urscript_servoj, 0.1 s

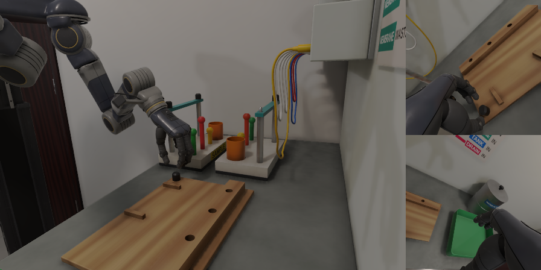R joints -48 79 45 93 -56 -102 -24, 543 -105 339, 0 0 -100, 100 0 0, 96, tips 15 -12 123, 21 106 124, 4 106 125, -13 107 122, -28 104 102. L joints 54 24 -57 104 7 -81 22, 505 266 63, 0 0 -100, -97 -23 0, 33, tips 15 -23 124, 24 -70 125, 6 -70 125, -10 -40 66, -22 -40 60. Torso joints 625. Base. Camera 1027 -134 312, -69 68 -27, 71 71 -4
servoj([-0.8299, 1.3710, 0.7776, 1.6170, -0.9772, -1.7870, -0.4256]) # right
rq_move(0) # right
set_thumb([0.015, -0.012, 0.123]) # right
set_index([0.021, 0.106, 0.124]) # right
set_middle([0.004, 0.106, 0.125]) # right
set_ring([-0.013, 0.107, 0.122]) # right
set_little([-0.028, 0.104, 0.102]) # right
servoj([0.9373, 0.4154, -0.9941, 1.8085, 0.1301, -1.4185, 0.3782]) # left
rq_move(169) # left
set_thumb([0.015, -0.023, 0.124]) # left
set_index([0.024, -0.070, 0.125]) # left
set_middle([0.006, -0.070, 0.125]) # left
set_ring([-0.010, -0.040, 0.066]) # left
set_little([-0.022, -0.040, 0.060]) # left
set_torso([0.625])
set_base([0.000, 0.000, 0.0000])

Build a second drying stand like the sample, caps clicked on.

set_thumb([0.015, -0.022, 0.124]) # left
set_index([0.024, -0.071, 0.125]) # left
set_middle([0.006, -0.071, 0.125]) # left
set_little([-0.021, -0.040, 0.060]) # left
set_base([0.000, 0.000, -0.0002])
